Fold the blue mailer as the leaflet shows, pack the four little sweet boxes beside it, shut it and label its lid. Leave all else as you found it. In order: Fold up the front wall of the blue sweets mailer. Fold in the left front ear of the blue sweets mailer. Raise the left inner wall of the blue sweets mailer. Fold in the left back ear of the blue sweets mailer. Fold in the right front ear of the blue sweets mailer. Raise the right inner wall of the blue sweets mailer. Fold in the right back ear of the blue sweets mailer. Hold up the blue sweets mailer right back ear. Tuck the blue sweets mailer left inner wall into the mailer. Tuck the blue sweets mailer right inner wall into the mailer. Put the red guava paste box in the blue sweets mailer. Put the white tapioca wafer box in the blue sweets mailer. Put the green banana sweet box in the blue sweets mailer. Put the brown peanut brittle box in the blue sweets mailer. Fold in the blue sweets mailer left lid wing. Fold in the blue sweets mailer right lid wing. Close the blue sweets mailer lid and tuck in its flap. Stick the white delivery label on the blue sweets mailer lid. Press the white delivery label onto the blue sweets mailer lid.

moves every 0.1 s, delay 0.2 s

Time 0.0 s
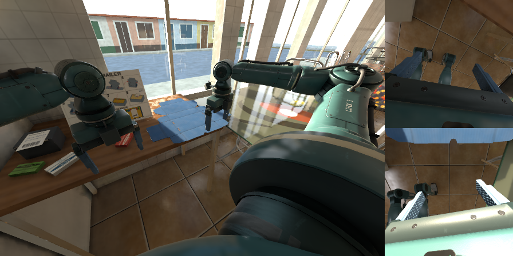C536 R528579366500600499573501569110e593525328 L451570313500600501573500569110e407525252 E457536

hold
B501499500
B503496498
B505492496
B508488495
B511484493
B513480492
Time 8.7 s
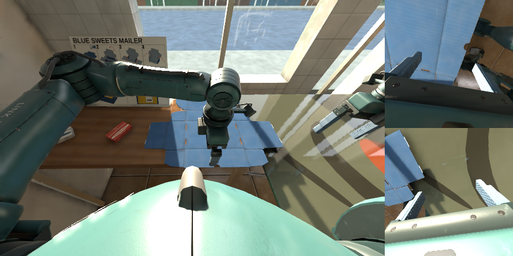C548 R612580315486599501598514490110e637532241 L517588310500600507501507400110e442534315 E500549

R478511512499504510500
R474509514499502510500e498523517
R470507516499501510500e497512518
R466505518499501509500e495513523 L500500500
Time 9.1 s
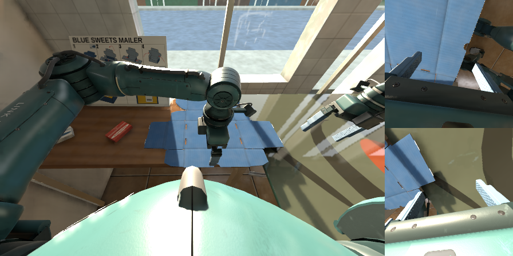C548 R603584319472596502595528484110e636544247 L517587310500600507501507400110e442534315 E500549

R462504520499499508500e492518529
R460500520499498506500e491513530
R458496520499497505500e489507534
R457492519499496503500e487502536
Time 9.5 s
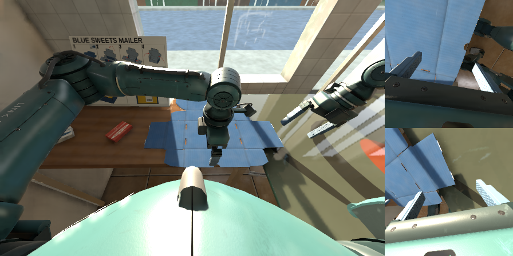C548 R589586327460592500590539483110e633550258 L517588310500600507501507400110e442534315 E500549

R457490518499495501500e485496538
R458488516500494499500e484493536
R460487514500494497500e483487535
R463486511500494495500e482483533
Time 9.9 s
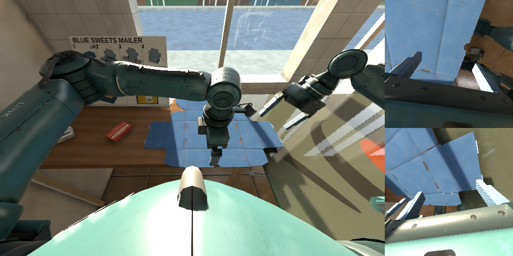C548 R570583335458591496590542488110e627549274 L517588310500600507501507400110e442534315 E500549

R466485510500495494500e481479531
R470485508501495492500e481474528
R475485506502496491500e482472523 Le500497500
R479485505502497491500e481472520
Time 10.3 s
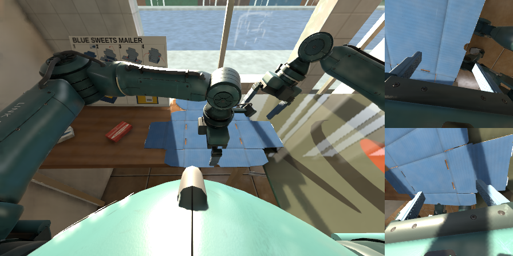C548 R555577340466594492594534496110e619540288 L517587310500600507501507400110e442534315 E500549

R483486505502497490500e482469516
R487488504502498490500e482470513
R490487504503499490500e485474509
R493488503503500491500e486476507
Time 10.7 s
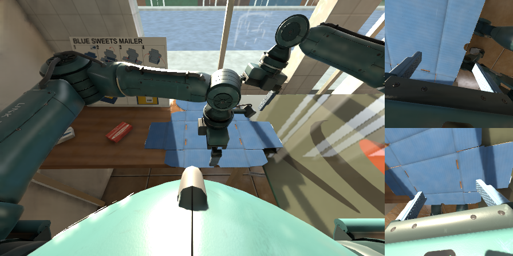C548 R547571342480598493598520501110e611527295 L517588310500600507501507400110e442534315 E500549

R496490503503500492500e487477505
R498491503503500493500e489480503
R499492503502500494500e490483502
R499494502502501495500e492489502
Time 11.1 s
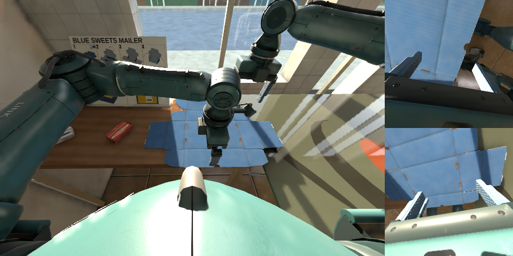C548 R544567343493600498600507502110e605518297 L517588310500600507501507400110e442534315 E500549

R499496501501501497500e495493501
R500497500501500498500e498495500
hold
hold
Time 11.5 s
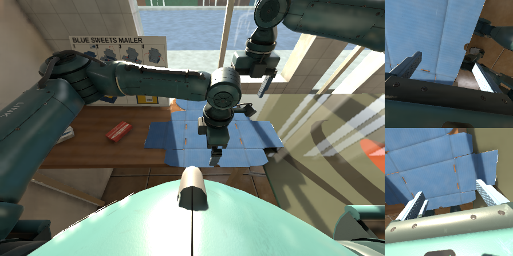C548 R544564344500600500600500501110e603514298 L517588310500600507501507400110e442533315 E500549

hold
hold
R500518500500500500469 L500522499
R501537500 L501543499
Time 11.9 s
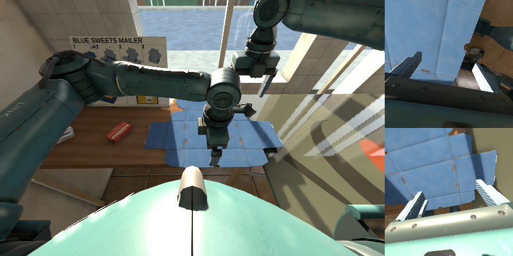C548 R544564344500600500600500502110e603514298 L517588310500600507501507400110e442534315 E500549

R501546501 L501542500497500500500
R501543500e502516503 L500527502495500500500
R501543499e501516503 L499513501496500500500
R501543500e501517503
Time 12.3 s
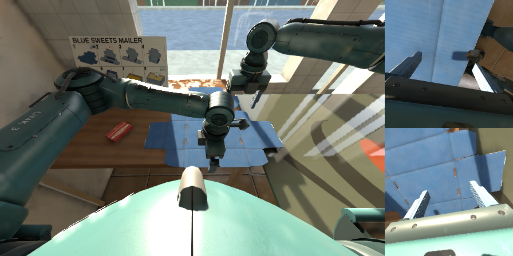C548 R544581344500600500600500501079e604521299 L517603311500600503501503400110e443543315 E500549

R501545500e501519503 L500503500
R500543500e500518503
R500533500e497515504
R500522501e499510502 Le501500500
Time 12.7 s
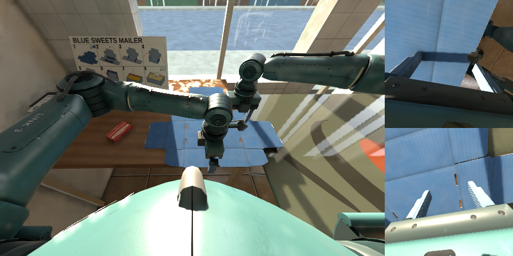C548 R545599343500600500600500501079e604529301 L517603311500600503502503400110e443543315 E500549

R500516501500500501500e498507502
R500518500
R501519500499500500500 L500503500
hold
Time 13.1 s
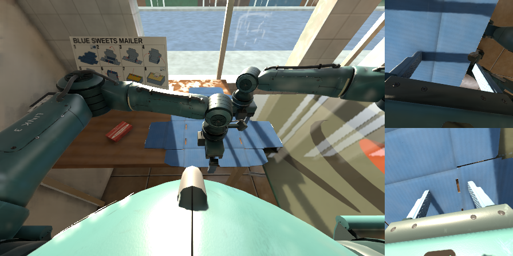C548 R544604344499600501600501501079e604531302 L518603312500600503502503400110e443542316 E500549

hold
L500501507503500500500
L500500513506500500500
L500499515505500500500
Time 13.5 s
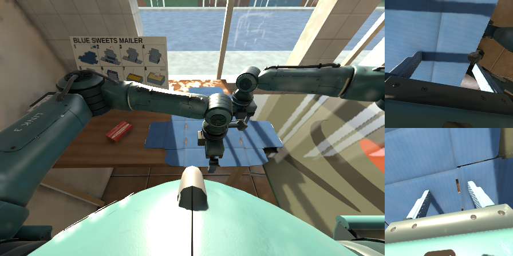C548 R545603344499600500600501501079e604531302 L518603312500600505502505400110e443542316 E500549

L500499513
L500497512499500500500
L501494512498500500500
L502491511499499500500
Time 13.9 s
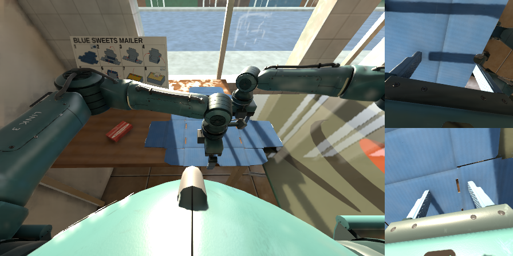C548 R545603345500600501600500501079e604531302 L517603316500600508501508400110e443541316 E500549

L502488510
L502487511e499487501
L502486511e499487501
L502487512
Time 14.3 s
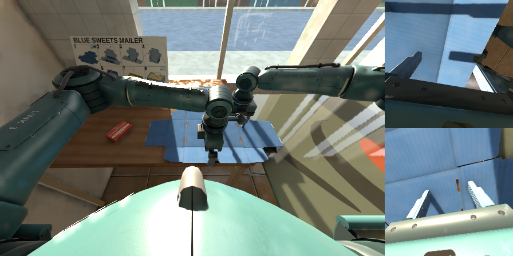C548 R545603345499600501600501500079e604531302 L517598316499600505500505400110e443539316 E500549

L502489510
L499496496
L495504483
L491516484
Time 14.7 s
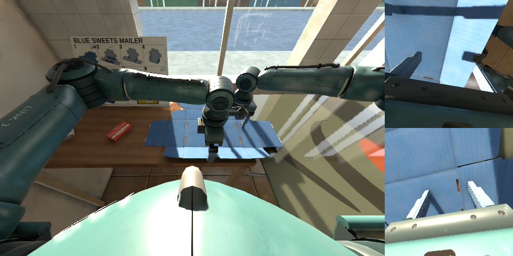C548 R544604345499600501600501500079e604531302 L517595317499600507501507400110e442537316 E500549

L491523495
L495517508
L499507514
L500497512
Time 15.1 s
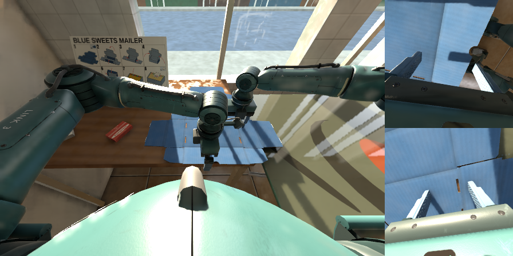C548 R544604345499600501600501500079e604531302 L514602314500600508501508400110e439540316 E500549

L500491507
L500486506
L500483508
L500481512
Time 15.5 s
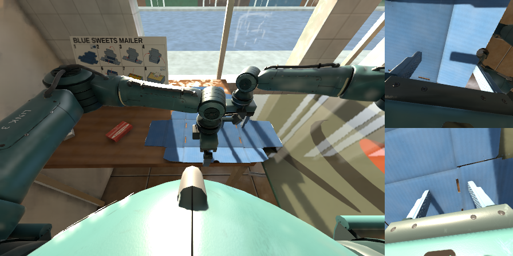C548 R544604345499600501600501500079e604531302 L514599316500600507501507400110e439539316 E500549

L500481515
L500484518
L500488520
L500492524
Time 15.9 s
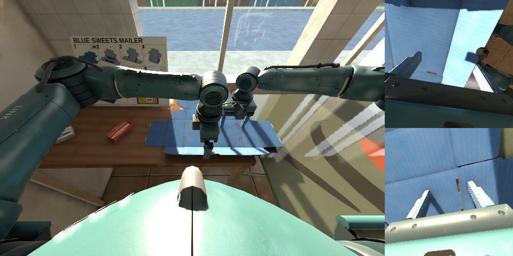C548 R544604345499600501600501500079e604531302 L514591321500600507501507400110e438535316 E500549

L500497528
L499502532e502497500
L499505534
L500507534
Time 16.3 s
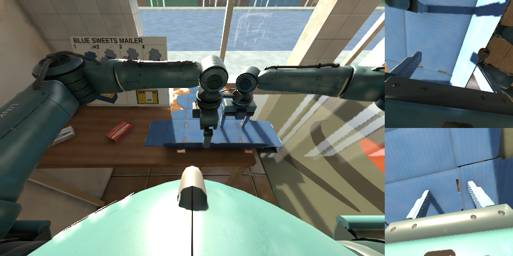C548 R544604345499600501600501500079e604531302 L513588330500600506501506400110e439534316 E500549

L500510532
L500515527
L500519522
L500520516
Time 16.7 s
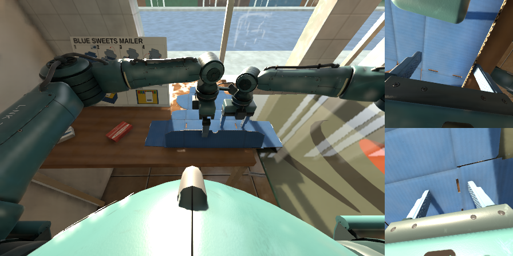C548 R544604345499600501600501500079e604531302 L513592342500600506501506400110e442536316 E500549

L500520511
L500523510
L499526510
L499524508
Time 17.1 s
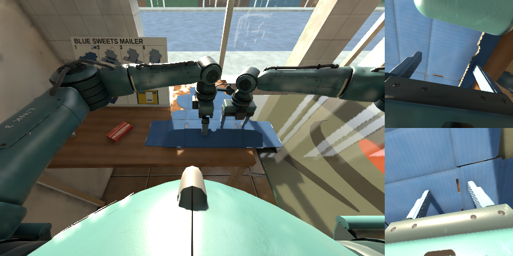C548 R545604346499600501600501500079e604531303 L513595345501600503501503400110e443539316 E500549

hold
L499521507
hold
hold
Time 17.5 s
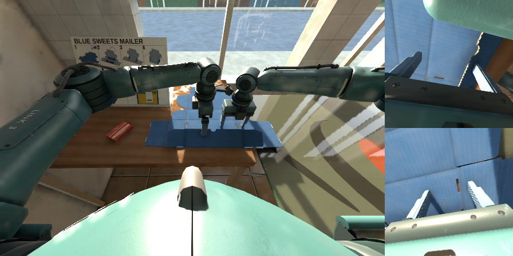C548 R545604345499600501600501500079e604531303 L513596346501600502500502400110e444540316 E500549

hold
hold
hold
hold
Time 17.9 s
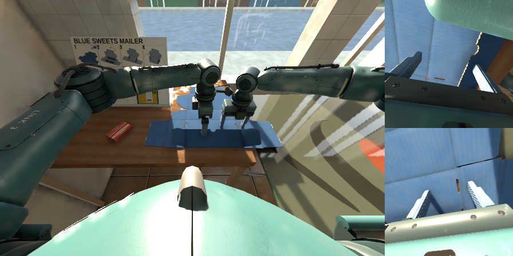C548 R544604345499600501600501500079e604531302 L513598346501600503501503400110e444540316 E500549

hold
hold
hold
hold
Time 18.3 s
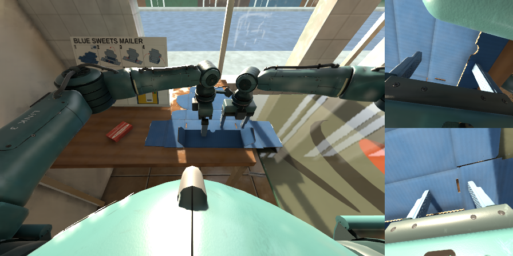C548 R544604345499600501600501500079e604531302 L513598347500600504501504400110e444540316 E500549

hold
hold
hold
hold
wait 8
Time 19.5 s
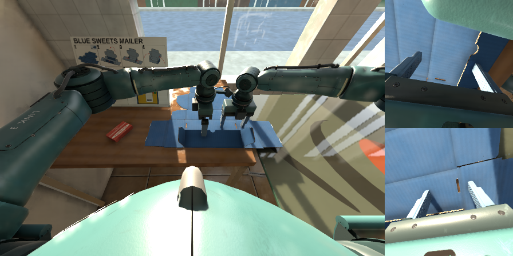C548 R544604345499600501600501500079e604531302 L513598347501600505501505400110e443540316 E500549

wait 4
L498501496
L496490489e490489500
Re499506501 L492482478e483485499
L489481470e478485498
L485491469500500500500
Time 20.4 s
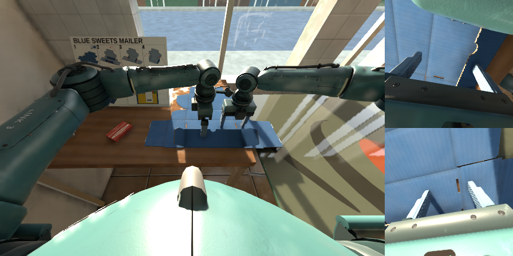C548 R544604345499600501600501500079e603531302 L512595343500600506502506400110e440537316 E500549

L484500473498500500500
L483508475497500500500
L484508478497500501500
L490506486
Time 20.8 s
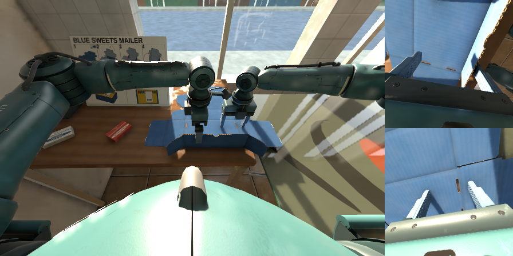C548 R544603345499600501600501500079e603530302 L506591330500600506502506400110e430535315 E500549

hold
L501501501499500500500
hold
L498502501499499500500
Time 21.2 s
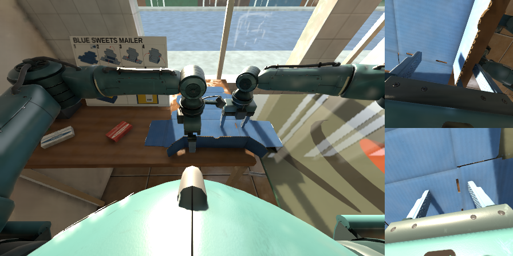C548 R544604345499600501600501500079e603530302 L502593325500600504502504400110e428536314 E500549

L487509497498494500500
L474516494498488500500
L468519492498485500500
L466517494497484500500
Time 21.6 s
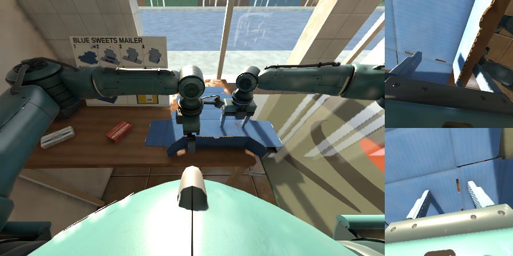C548 R544604345499600501600501500079e603530302 L498595324500600503508503400110e422538313 E500549

L462513507498482500500
L459508520499481500500e467499484
Re500510501 L467504526499481500500
L477501526500480500500
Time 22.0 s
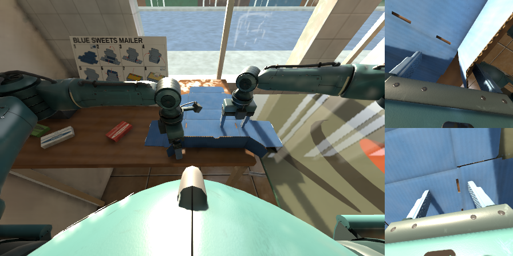C548 R544604345499600501600501500079e604530302 L483600324500600501532500405110e408540306 E500549

L489501526500480501500
L497501527500481501500
L505502523500481500500
L511502518500480500500
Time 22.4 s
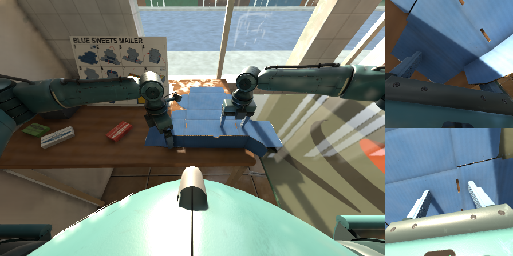C548 R544604345499600501600501500079e604531302 L474601335500600500558500419110e406540305 E500549

L518501511500480500500
L523501505500480501500
L524501496500480501500
L523502489500480500500
